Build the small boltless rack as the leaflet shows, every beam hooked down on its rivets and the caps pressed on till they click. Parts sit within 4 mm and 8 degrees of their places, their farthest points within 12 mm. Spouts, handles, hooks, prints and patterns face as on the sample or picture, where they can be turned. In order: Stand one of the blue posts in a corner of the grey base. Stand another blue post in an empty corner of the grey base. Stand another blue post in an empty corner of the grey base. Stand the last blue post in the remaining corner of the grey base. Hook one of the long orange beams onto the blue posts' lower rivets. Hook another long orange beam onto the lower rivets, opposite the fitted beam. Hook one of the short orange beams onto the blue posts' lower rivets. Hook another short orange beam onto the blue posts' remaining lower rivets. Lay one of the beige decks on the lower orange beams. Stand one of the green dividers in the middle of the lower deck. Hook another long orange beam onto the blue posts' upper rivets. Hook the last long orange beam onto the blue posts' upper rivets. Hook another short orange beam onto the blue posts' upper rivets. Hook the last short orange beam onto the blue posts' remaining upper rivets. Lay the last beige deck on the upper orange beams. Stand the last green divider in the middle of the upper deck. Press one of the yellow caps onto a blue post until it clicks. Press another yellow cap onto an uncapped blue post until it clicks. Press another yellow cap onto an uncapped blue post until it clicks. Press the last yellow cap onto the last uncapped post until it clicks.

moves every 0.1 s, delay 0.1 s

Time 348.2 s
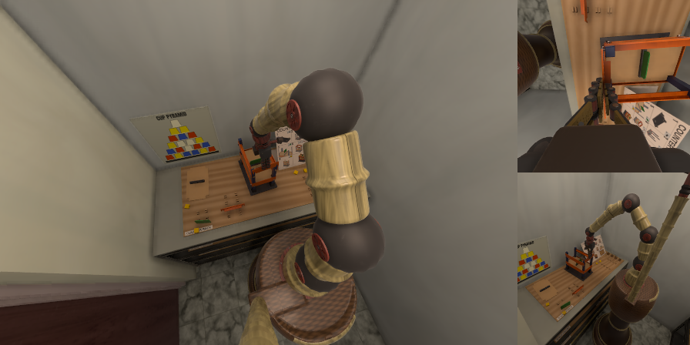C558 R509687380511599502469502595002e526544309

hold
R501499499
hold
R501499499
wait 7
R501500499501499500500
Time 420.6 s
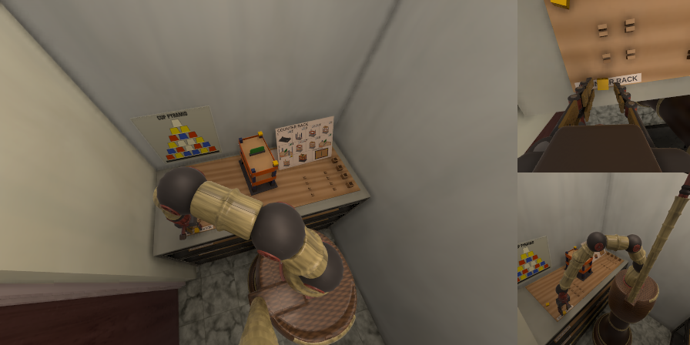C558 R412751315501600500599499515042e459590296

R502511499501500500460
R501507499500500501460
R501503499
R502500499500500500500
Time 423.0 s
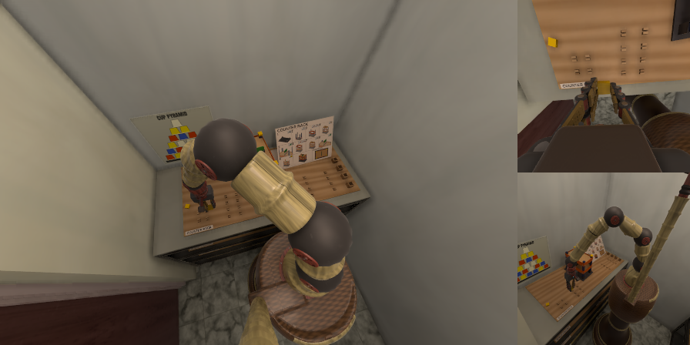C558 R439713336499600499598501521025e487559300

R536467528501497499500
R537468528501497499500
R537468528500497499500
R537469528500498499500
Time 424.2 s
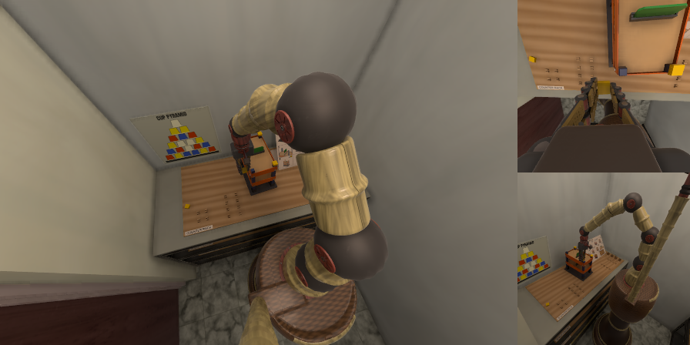C558 R484680372498600499595502532025e521541302

R524513518
R513520509
R505519503
R502513500
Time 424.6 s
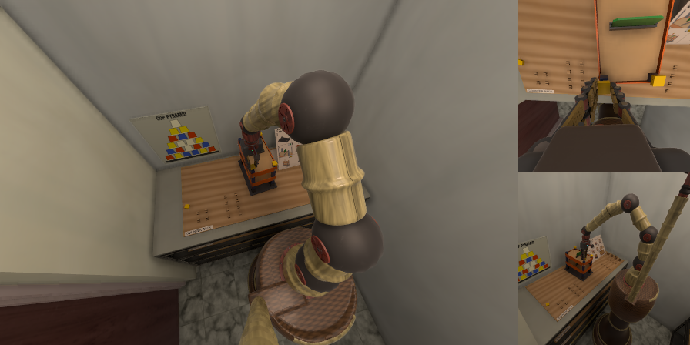C558 R492687379499600499594501533025e522545309

R501506499
hold
hold
hold
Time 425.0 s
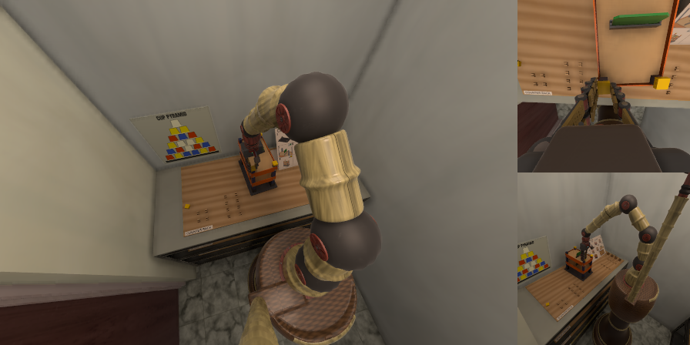C558 R492689379499600499594501533025e522546310

hold
hold
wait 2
R501501499500499500500
R501504499
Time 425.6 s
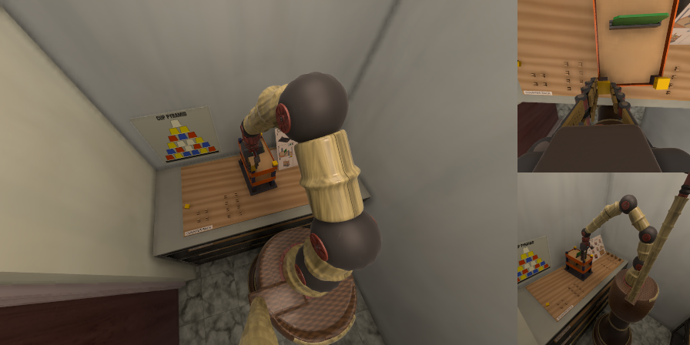C558 R492689379499600499594501534025e522546310

R501506499
R501506499
R501508499
R502509499
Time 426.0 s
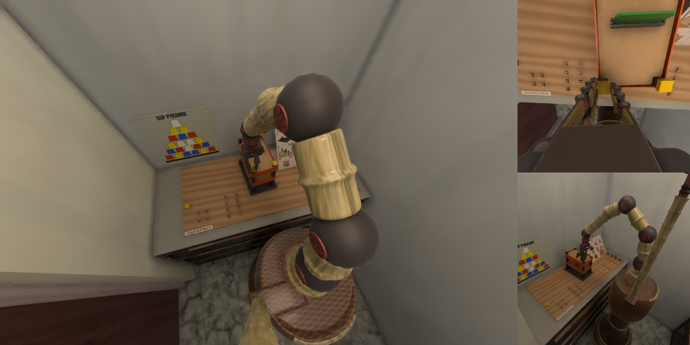C558 R492692379499600499594501534025e521547312

R502510499
R502513498
R501514498
R501513498
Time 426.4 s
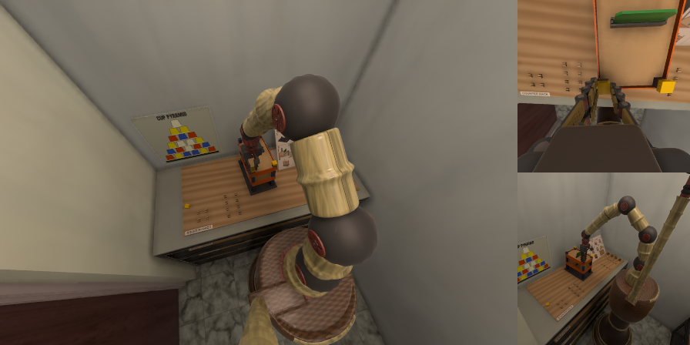C558 R491693381499600500594501534025e520548314

R502509498
R502504498
R502499498
R502495498
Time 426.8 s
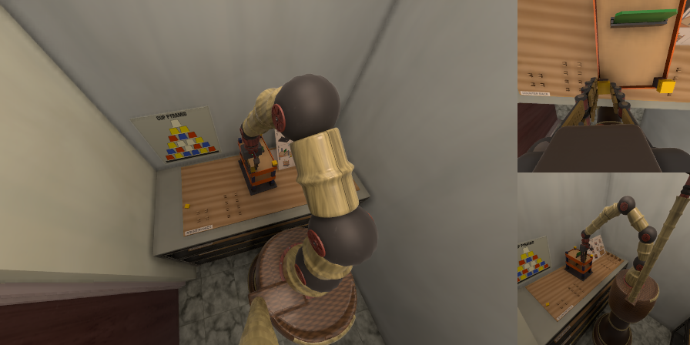C558 R491693380500600499594501534025e521548313

R502494498
hold
hold
R501497498
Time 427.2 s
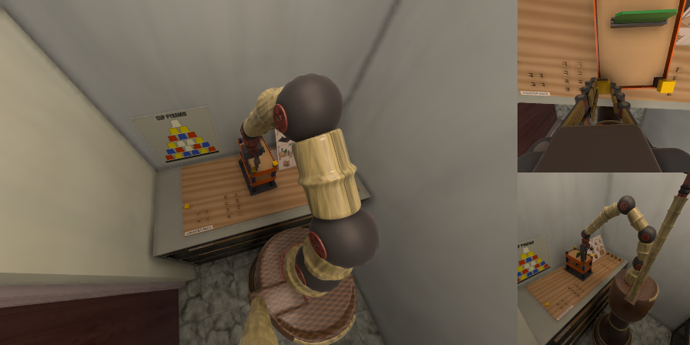C558 R492692378499600499594501534025e521547311

R501499498500500500517
hold
hold
hold
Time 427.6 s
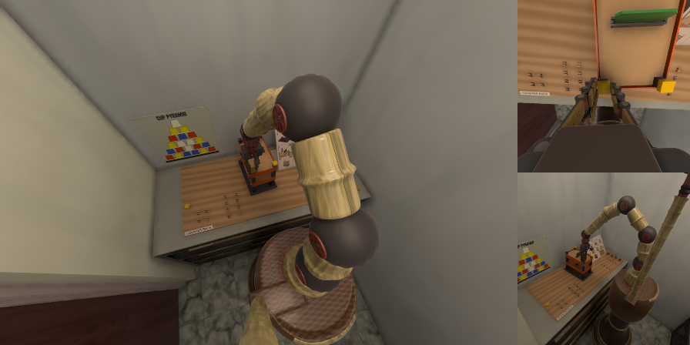C558 R492693378500600499594500534026e521547311

R502498499
hold
hold
hold
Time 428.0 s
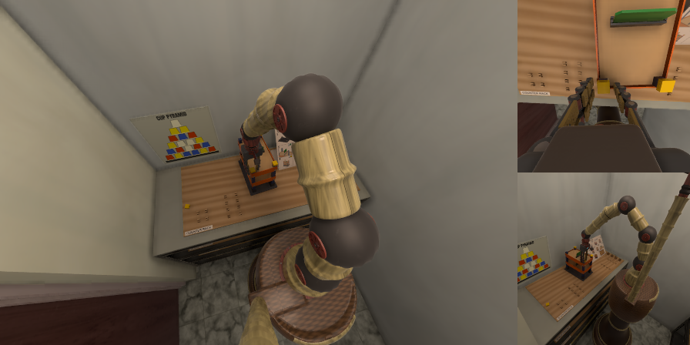C558 R492692379500600499594501534042e521547312

R501498499
R501493500
R501485500
R498475499
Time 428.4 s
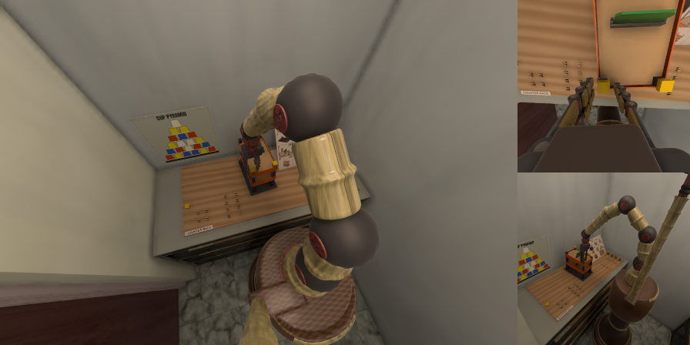C558 R492691379500600499594501534042e521547311

R492471497500501500500
R478478493500503500500
R465493489499504500500
R455508487500505500500
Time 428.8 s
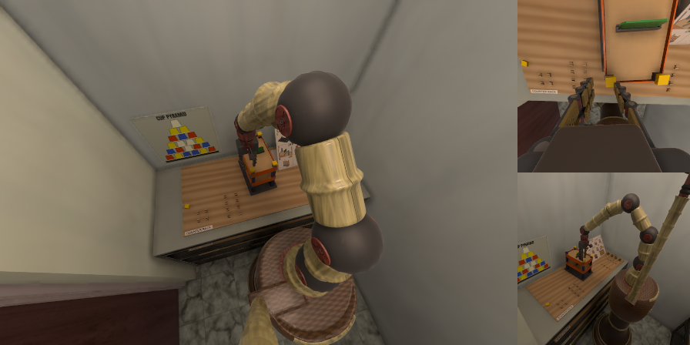C558 R482682377500600499595501531042e519544307

R452518487500506500500
R453524486500506500500
R455526486500506501500
R456528486500506501500
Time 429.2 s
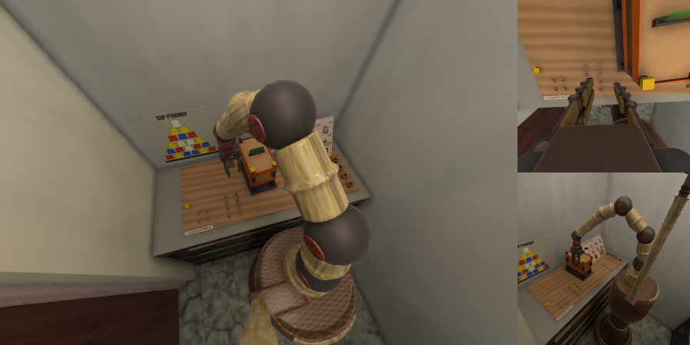C558 R463692371501600499597499523042e508550309

R457529486500506501500
R457531486500506501500
R457532487500506502500
R458532487500505502500
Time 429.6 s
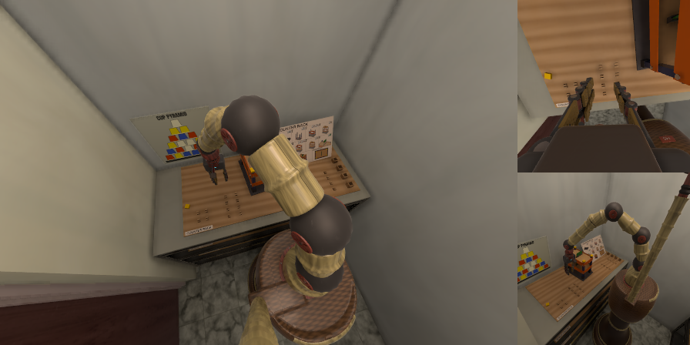C558 R445705366501600499599499514042e494559313

R458532487501505501500
R458532487501505501500
R458532487500506501500
R458532488500506502500
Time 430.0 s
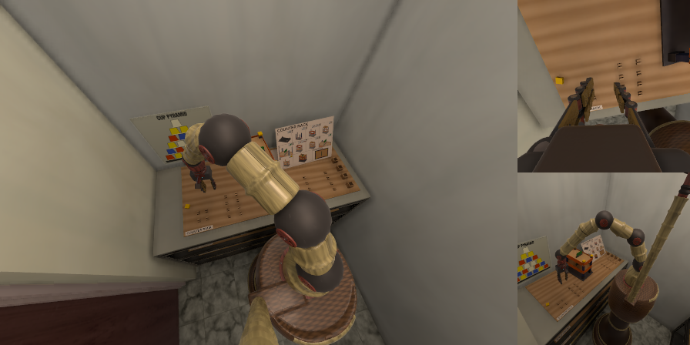C558 R427719361502600499600498507042e481572315

R459532488500505502500
R459532487501505501500
R458532487501506501500
R458532487500506501500
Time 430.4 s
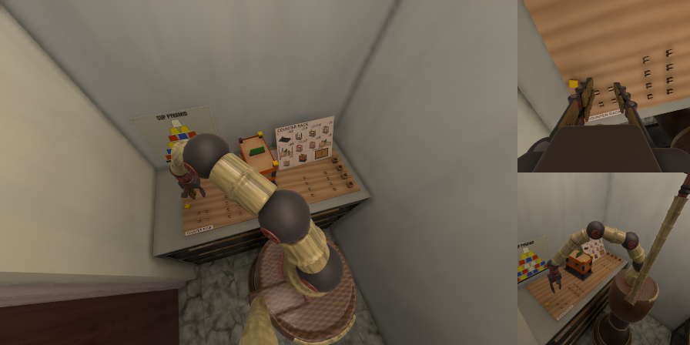C558 R409733356502600500600498499042e468586314

R459531488500505502500
R463528490500504502500
R469523491501504502500
R479516493501503501500
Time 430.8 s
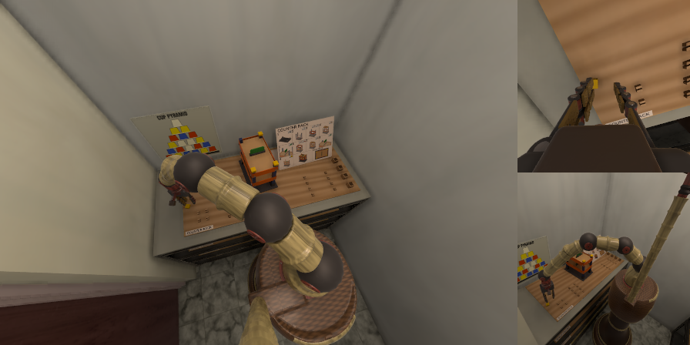C558 R395744352501600499600499493042e460598313

R487510495500502501500
R494503499
hold
hold
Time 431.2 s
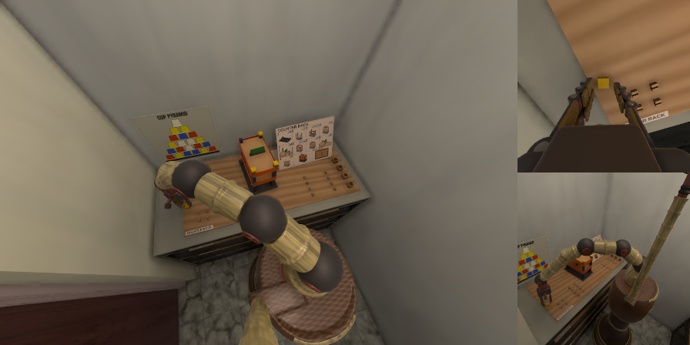C558 R390748350501600499600499490042e456605312

hold
hold
R501502499
R501505499
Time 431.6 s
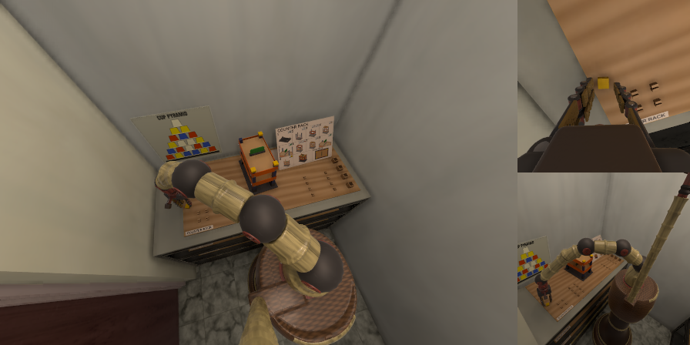C558 R390749350501600499600499490042e456605312

R501509499
R501511500501500501460
R502511500501500501460
R502507499500500500460
